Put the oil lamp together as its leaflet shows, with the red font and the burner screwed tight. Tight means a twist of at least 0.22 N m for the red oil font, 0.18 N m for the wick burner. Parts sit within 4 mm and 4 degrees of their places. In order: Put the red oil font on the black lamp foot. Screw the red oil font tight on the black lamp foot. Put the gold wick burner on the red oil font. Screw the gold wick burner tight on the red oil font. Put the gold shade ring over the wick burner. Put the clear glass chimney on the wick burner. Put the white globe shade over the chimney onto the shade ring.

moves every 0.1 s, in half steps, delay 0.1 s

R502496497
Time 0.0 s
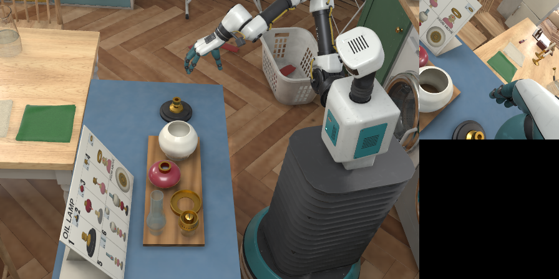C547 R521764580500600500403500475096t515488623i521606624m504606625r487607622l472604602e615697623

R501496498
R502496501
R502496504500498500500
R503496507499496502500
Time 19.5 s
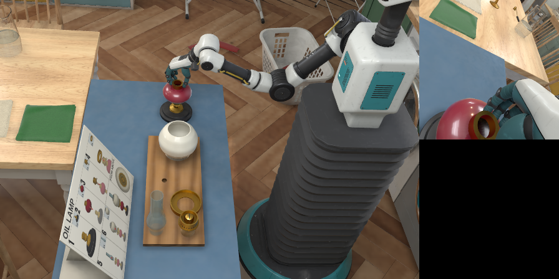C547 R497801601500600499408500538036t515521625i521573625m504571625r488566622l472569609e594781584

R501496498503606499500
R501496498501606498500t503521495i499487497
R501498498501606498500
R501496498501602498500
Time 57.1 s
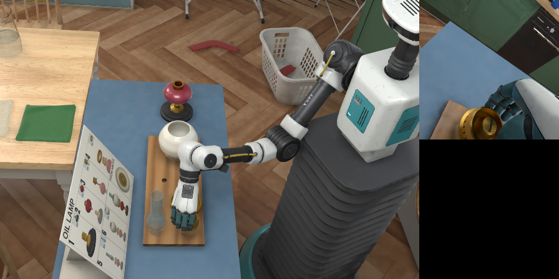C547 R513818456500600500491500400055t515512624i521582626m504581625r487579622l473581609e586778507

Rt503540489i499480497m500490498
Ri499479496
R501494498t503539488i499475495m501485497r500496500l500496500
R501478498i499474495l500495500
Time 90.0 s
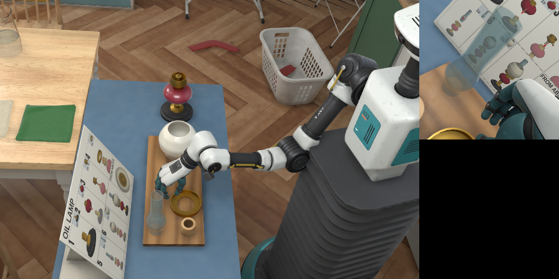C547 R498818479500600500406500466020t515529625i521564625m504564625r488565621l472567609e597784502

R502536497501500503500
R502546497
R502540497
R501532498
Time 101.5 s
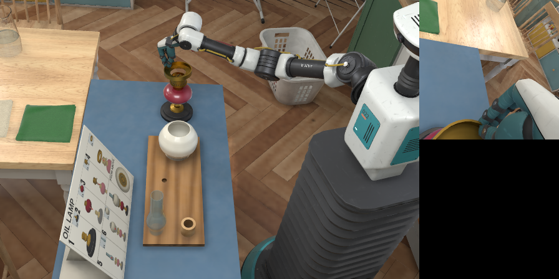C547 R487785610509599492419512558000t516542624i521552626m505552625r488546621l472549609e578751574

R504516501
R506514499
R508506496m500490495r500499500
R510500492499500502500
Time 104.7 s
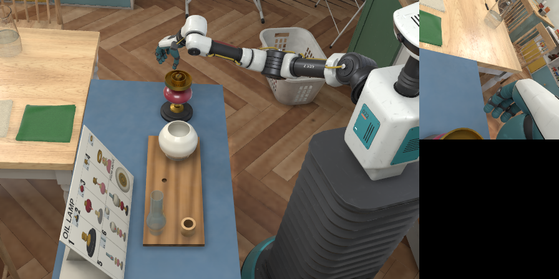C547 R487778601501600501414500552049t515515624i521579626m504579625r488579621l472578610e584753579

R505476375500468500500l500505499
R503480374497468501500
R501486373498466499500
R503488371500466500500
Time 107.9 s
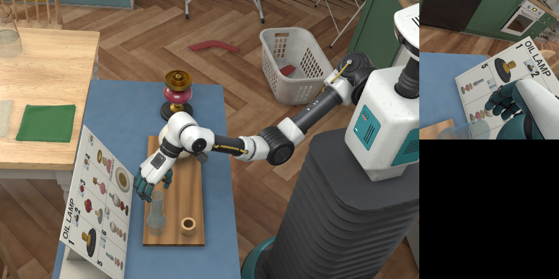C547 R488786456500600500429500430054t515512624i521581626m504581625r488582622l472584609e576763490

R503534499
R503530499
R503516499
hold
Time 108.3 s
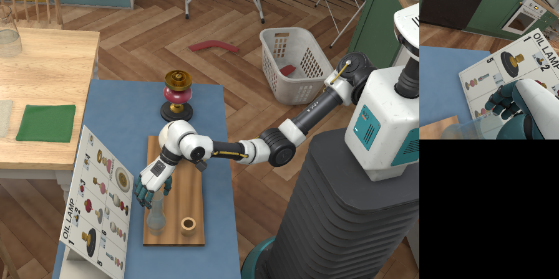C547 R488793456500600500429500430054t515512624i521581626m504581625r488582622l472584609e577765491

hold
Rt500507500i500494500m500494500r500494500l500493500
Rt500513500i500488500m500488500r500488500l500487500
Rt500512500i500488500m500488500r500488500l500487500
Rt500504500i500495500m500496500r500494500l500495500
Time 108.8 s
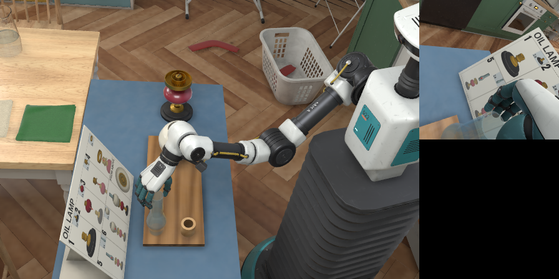C547 R488793456500600500429500430038t515520625i521573626m504573625r488573622l472574609e578766491

Rt501510498i500495499m500499499r500497500l500498500
Rt503527492i500488496m500496498
Rt504539484i499480493m501491496
Rt504536485i499479493m501489496
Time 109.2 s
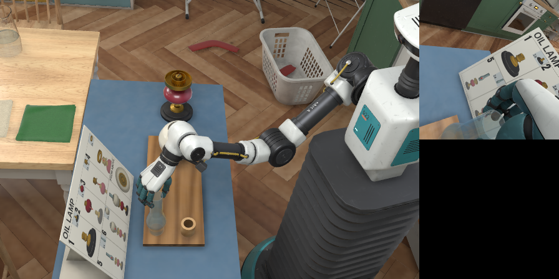C547 R488793456500600500429500430033t515525624i521573625m504573625r488568622l472570609e578766491

R503494499t503536486i499475493m501486496r500497500l500497500
R503484499m501485496
R501472498t503534486
R502464497t504535485
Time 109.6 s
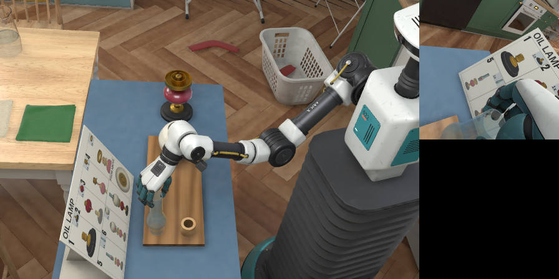C547 R488792456500600500429500430032t515526624i522572626m504573625r488566622l472568609e578766491

R504466498
R503478499
hold
Rt504534486
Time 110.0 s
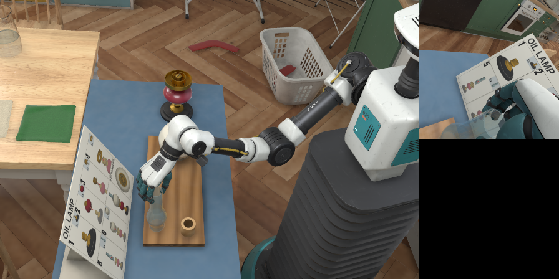C547 R488787456500600500429500430032t515526624i522572626m504573626r488566622l472567609e577764490

hold
Rt504533487i498477493
R503484509500504500500t504531488m500486495
R504468529500510500500t503531489i499478494m500487496
R506452559502518501500t503530489
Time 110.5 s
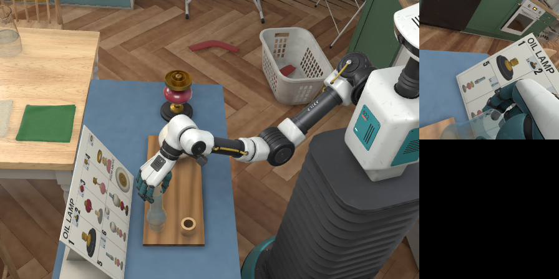C547 R488786457500600500428500431032t516525624i521572626m504573625r488566622l472567609e576764491

R507444587502526501500
R506440601502532501500
R508438609502536501500
R508442609503536502500
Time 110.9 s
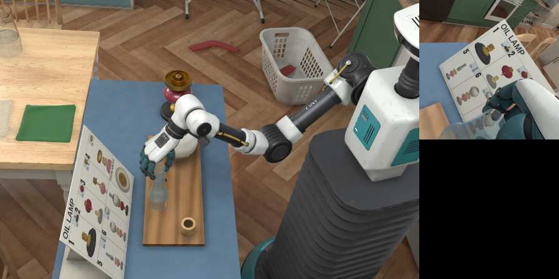C547 R488776473499600501417500444032t516525624i522572626m503572625r488565622l472567609e576767497

R506442613504536501500t502529490i498479494m501488496
R506444615504538501500
R506444615504538501500
R507448614503536499500
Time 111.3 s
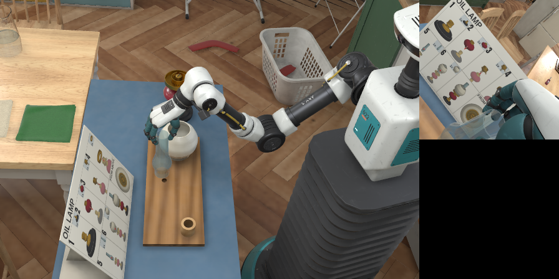C547 R490764500498600503404499472032t515525624i521572626m504572625r488565622l472567609e571768513

R507448614503536499500t503531488
R509450615504538501500t503533487i499477493m501487496
R507450614504538501500
R506452615504538501500t503535486i499476492m501486495
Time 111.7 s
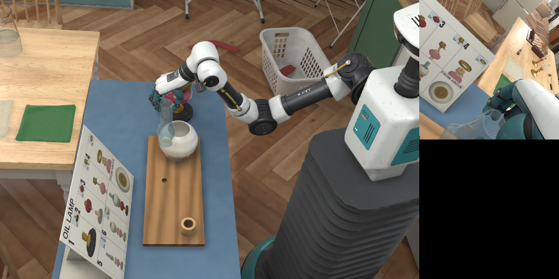C547 R491755522499600505400500495032t515525624i521572626m504572625r488565622l472567609e568765525

R506454615504536501500
R509454619504538501500
R509456619504538501500
R507460618504538498500
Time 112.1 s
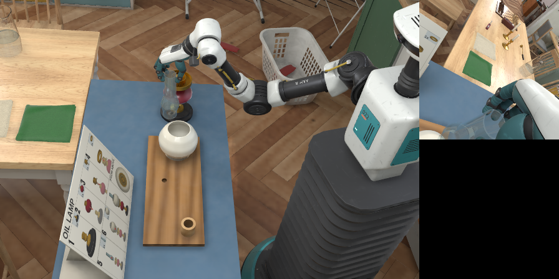C547 R492746547501600508402499522032t515525624i522572625m504572625r488565622l472567609e566759543

R507462621504540498500
R509466619504540501500
R507472621504540501500
R508484617506538499500
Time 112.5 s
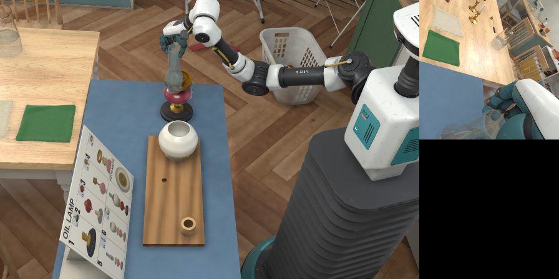C547 R493739575505599509414499552032t515525624i522572625m504572625r488565622l472567609e566748560

R508498607504534498500
R506514581503526499500
R505526549503516499500
R504526522503508499500
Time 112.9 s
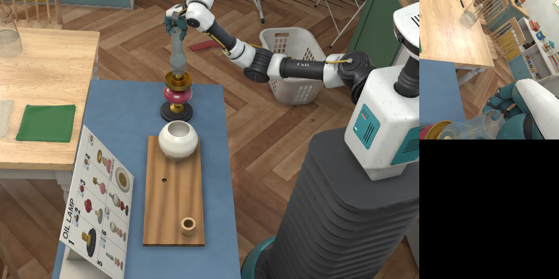C547 R494740596508599509428499569032t515525624i522572625m504572625r488565622l472567609e569745567

hold
hold
R502496497
hold
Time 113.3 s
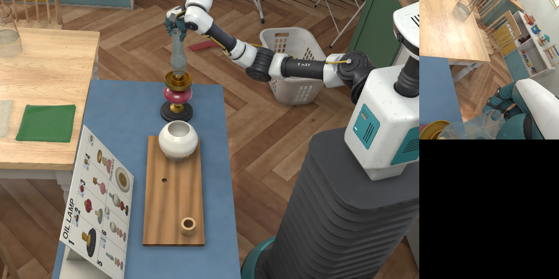C547 R494743598508599510430499571032t515525624i522572625m504572625r488565622l472567609e570746568

R504498498
R504504498
R503510495503500499500
R503514495
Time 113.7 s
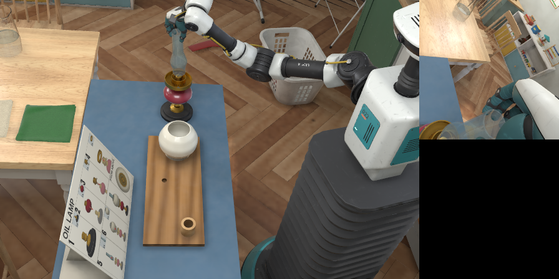C547 R494744598508599510429499571032t515525624i522572625m504572625r488565622l472567609e570746568

R502516494
R502514497
R502514497
R499506494
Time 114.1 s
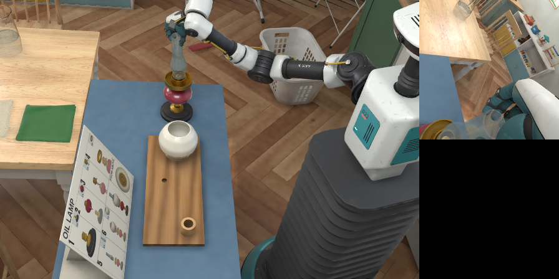C547 R494749597509599511429498571032t515525624i522572625m504572625r488565622l472567609e572749568

R496500492
hold
R504498498498500503500
R515498510493500507500
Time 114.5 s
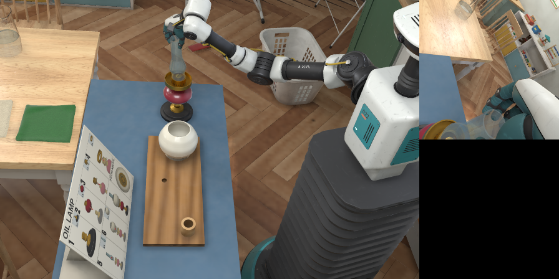C547 R493750596509599511429499571032t515525624i522572625m504572625r488565622l472567609e571749567

R523500520490500510500
R519498515
R509496504
hold
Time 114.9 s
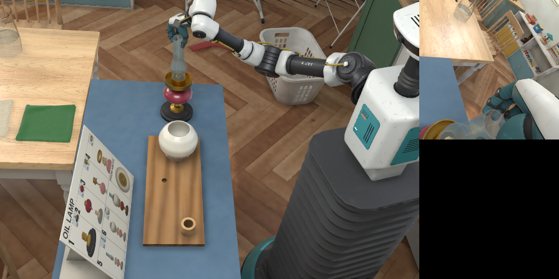C547 R496751599504600506430498571032t515525624i522572625m504572625r488565622l472567609e579748577

Rt504534487i498477493
hold
hold
hold
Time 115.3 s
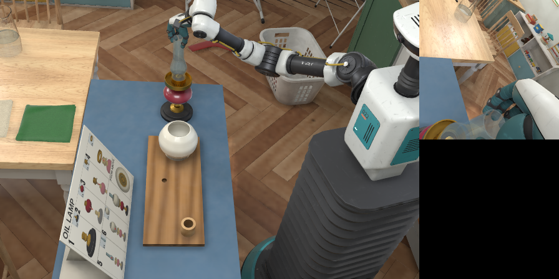C547 R496751598504600506429498571032t515525624i521572625m504572625r488565622l472567609e578748577

R504494501
R504494501
hold
hold
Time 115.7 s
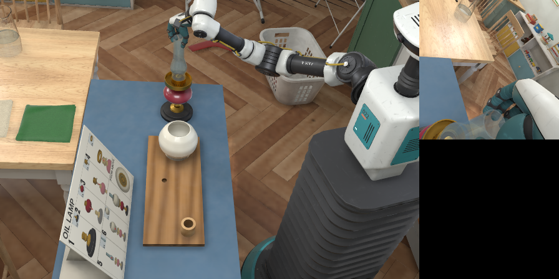C547 R496750599504600506430498571032t515525624i521572625m504572625r488565622l472567609e579748577

R510502507497500505500
R514506512493500507500
R513506509
R507504500t502526492i499482496m501490497
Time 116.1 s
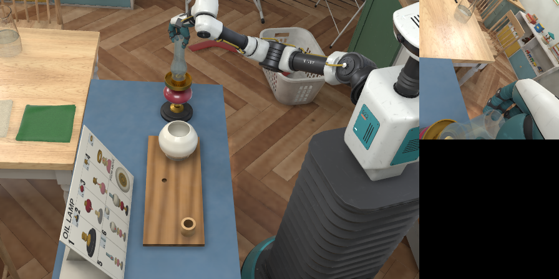C547 R497752601501600503430498571032t515525624i521572625m504572625r488565622l472567609e585745585

Rt501509498i500494499m500496499
Rt500499500i500501500m500501500r500501500l500501500
R501498498t500497500i500503500m500503500r500504500l500504500
Rt500496500i500505500m500505500r500506500l500506500
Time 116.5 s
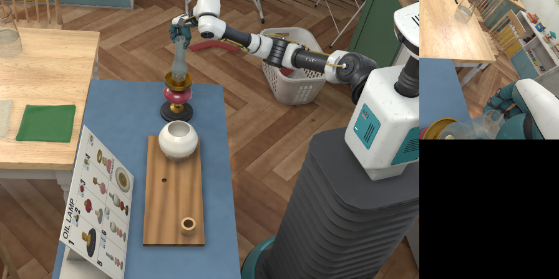C547 R498752600500600503430498571035t515523624i521573626m504573625r488566622l472567609e585745585

Rt500491500i500507500m500507500r500511500l500511500
Rt500493500i500504500m500505500
Rt500497500i500500499m501500500
R502494497t500496500i500502500m500501500r500506500l501505500
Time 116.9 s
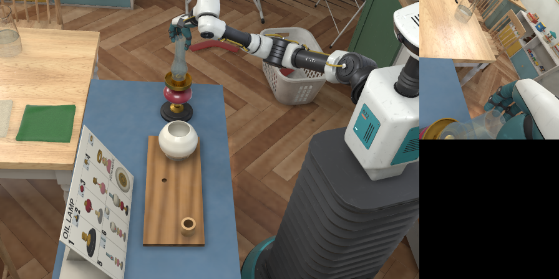C547 R498753601501600503430498571050t515515624i521580626m504580625r488577622l472579609e586745585

R502480497t500497500l501505500
R502464497m500502500
R502456497l500501500
R502456497
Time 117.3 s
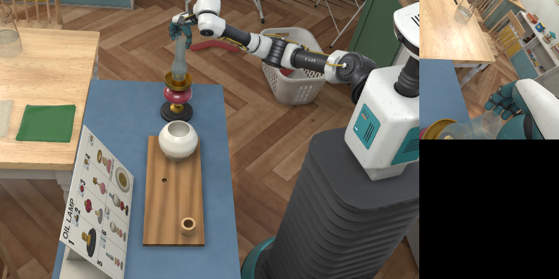C547 R498750600500600503430498571053t515513624i521581626m504581625r488582622l473584609e584744584

R502458497
R500456493t500507500i500494500m500494500r500494500l500494500
R496446473499502504500t500512500i500488500m500488500r500488500l500488500
R491444446499502509500t500504500i500498500m500499500r500494500l500494500
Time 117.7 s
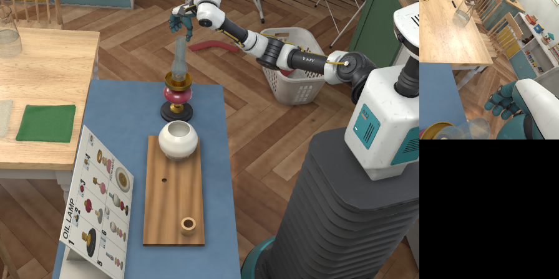C547 R498741600500600503430498571052t515513624i521580626m504580625r488581622l473582609e578743580

R493470411499506516500t501517497i499492498m500496499r500494500l500495500
R498506385498510525500t500503500i500496500m500496500l500497500
R519536380498514535500i500495500m500495500r500497500l500497500
R540552384497516544500t500502500i500498500m500499500
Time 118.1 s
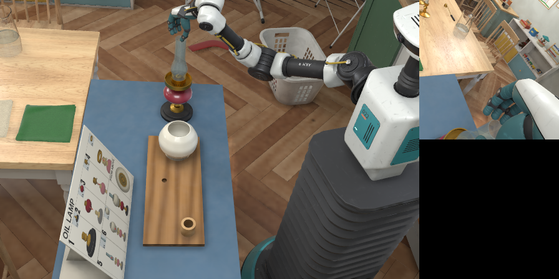C547 R495736584489599502433491574028t516528623i521570625m504572625r488571622l473573609e572749569

R556566400497516547500t501519495i500490497m500496498
R564580413499516548500t500499500i500501500m500499500
R560590432500516546500i500503501
R551598450500516543500t499488503
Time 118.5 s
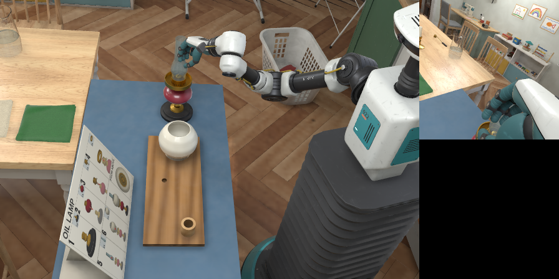C547 R504749562457590505449472581015t516536622i521564624m504568624r488570622l472572609e588771564

R540612466501516542500
R529622479503514538500
R518624488504510529500
R506614494504506522500
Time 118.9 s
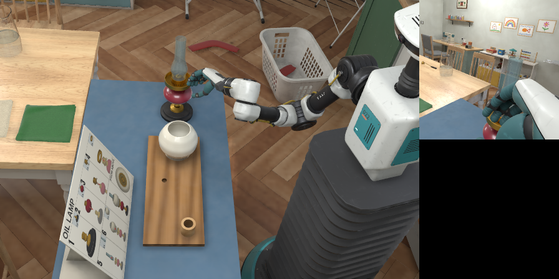C547 R511771555434574512469458586030t515524625i521569625m504569625r488570622l472572609e615789552

R501592498
R499564497501500506500
R499532497
hold
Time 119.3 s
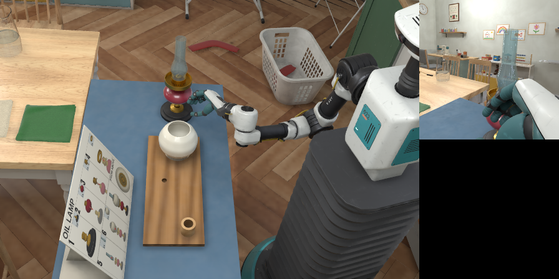C547 R512790555427566516477453585030t515524625i521569625m504569625r488570622l472572609e627792548

R501498498
hold
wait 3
R498496496
hold
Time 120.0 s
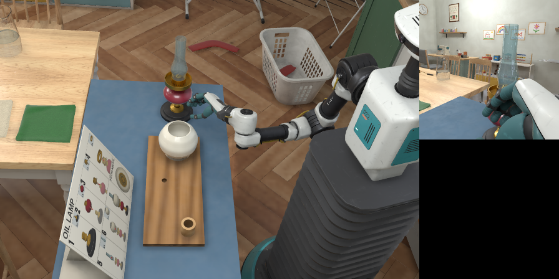C547 R512792555426566516476453585030t515524625i521569625m504569625r488570622l472572609e627792548

hold
hold
R476480500496502499500
R453470502492504497500
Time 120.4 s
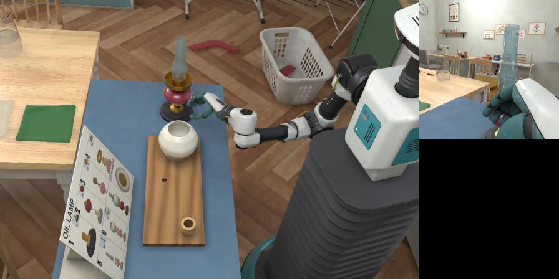C547 R512792555426566516476453585030t515524625i521569625m504569625r488570622l472572609e627792548

R436494502494502498500
R437536501
R457558500
R482562498
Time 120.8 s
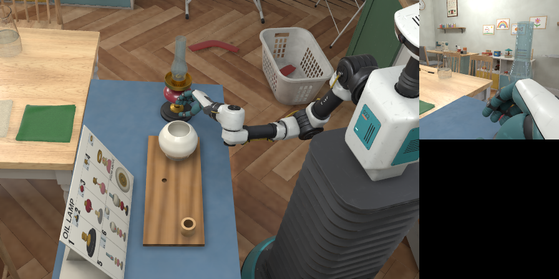C547 R500792555427567514477457587030t515524625i521569625m504569625r488570622l472572609e616792545

R499552497499500502500
R504540498
R501534498
R501532498
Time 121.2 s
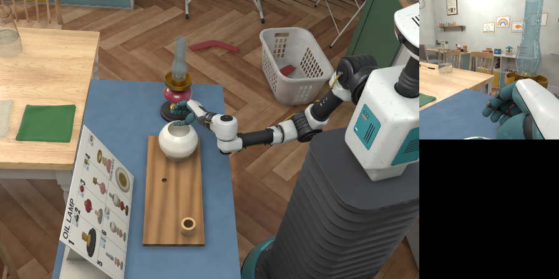C547 R498804555427567514478457588030t515524625i521569625m504569625r488570622l472572609e616792543

R501518498
hold
hold
Rt500507500i500495500m500495500r500495500l500495500
hold
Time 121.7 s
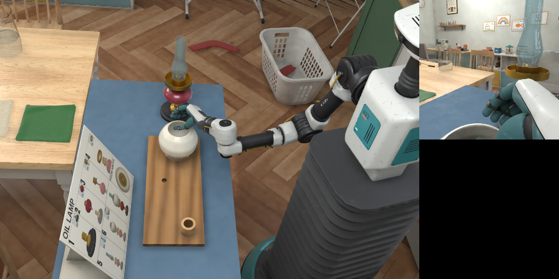C547 R497808555427567514477458588030t515524625i521569625m504569625r488570622l472572609e616792543

R501498498t500506500i500494500m500495500r500495500l500495500
Rt500505500i500494500m500495500r500495500l500495500
Rt500505500i500494500m500495500r500495500l500495500
Rt500505500i500494500m500495500r500495500l500495500
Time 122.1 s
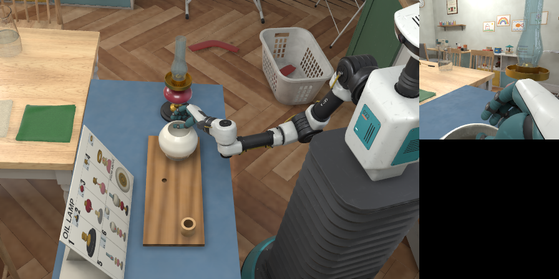C547 R497809555427567514477458588016t515532625i521562626m504563625r488564622l472566609e616792543

Rt500505500i500494500m500495500r500495500l500495500
Rt500505500i500494500m500499500r500495500l500495500
Rt500505500i500494500r500495500l500494500
Rt500506499i500498499r500499500l500494500
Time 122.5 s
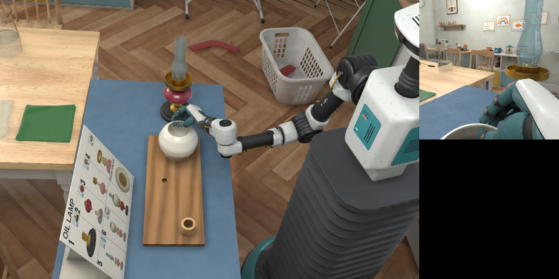C547 R498808555427567514478457588005t515538625i521555626m504559626r488558622l472559609e616792543

R501496498t501509496i500494497m500496498r500497499l500495500
R501486498t503522489i499487493m500492496r500495498
R501472498t505534481i498479490m501488495r501493497
R501464498t506536479
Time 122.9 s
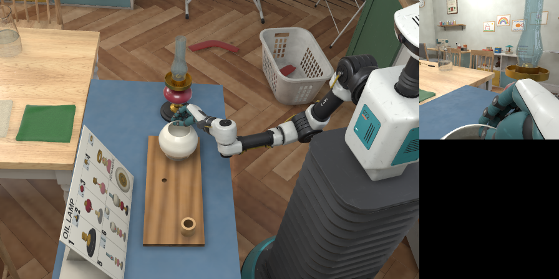C547 R498807555427567514477458588000t514541624i521552625m504557624r487556622l472552609e616792543

R501464496500500500500
R502476497
R502486497
hold
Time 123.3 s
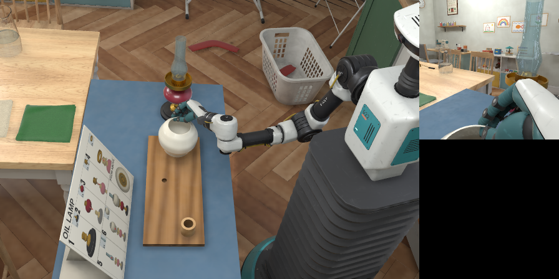C547 R497802555427567514477457588000t514541623i521551625m505557625r488556622l472552609e616792543

hold
R503466499
R502434501497502501500
R501402503497504501500
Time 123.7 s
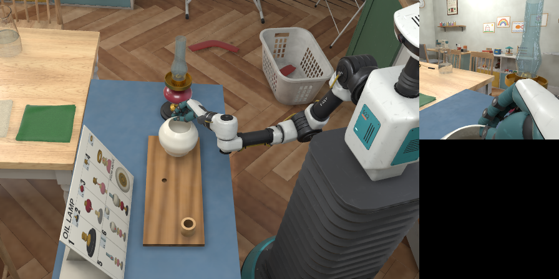C547 R498801555427567514477457587000t514541623i521551625m505557625r488556622l472552609e616792543

R501388506498504499500
R502378511498506499500
R504374515497510498500
R503372521497514498500
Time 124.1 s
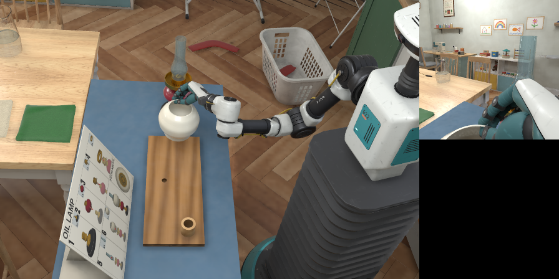C547 R497779557428567515480458589000t514541623i521551625m505557625r488556622l472552609e609789546

R502374526497516498500t508535479
R502376533497518498500
R505378539494522498500
R505380547494524498500
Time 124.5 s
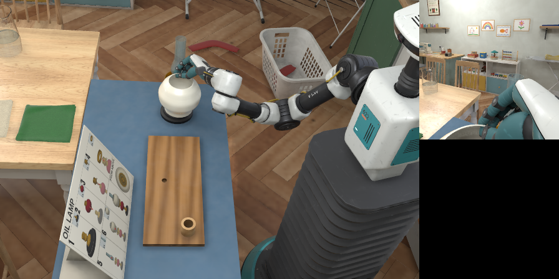C547 R498751564431569523491461592000t515541623i522551625m505557625r488556622l472552609e588779548

R505384554494526498500
R505390564494528498500
R507396572493530500500
R507404582493528500500
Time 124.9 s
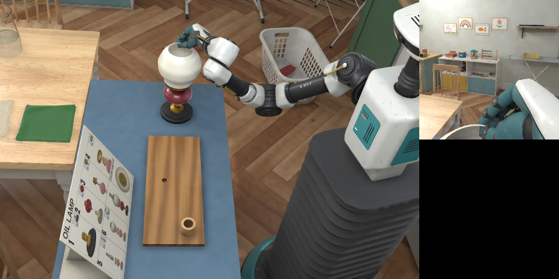C547 R498731575437571531505465593000t515542623i522552625m505557625r488556622l472552609e576768550

R507414589493526500500
R508426599496518499500
R508442607497512501500
R509468605
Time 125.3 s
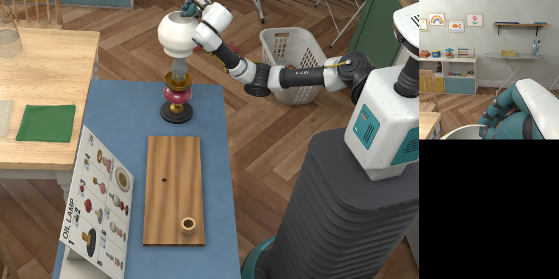C547 R499714594443573538522469592000t515542623i522552625m505557625r488555622l472552609e568752559

R509490593
R508512563
R505524535
R503518509
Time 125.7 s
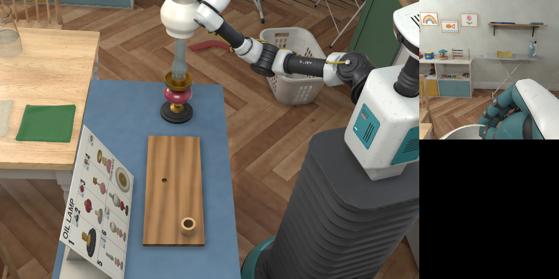C547 R500712614444573539524469592000t515542623i522552625m505557625r488555622l472552609e575745575

hold
hold
Rt508535480i498482491m500490495r501493497
hold
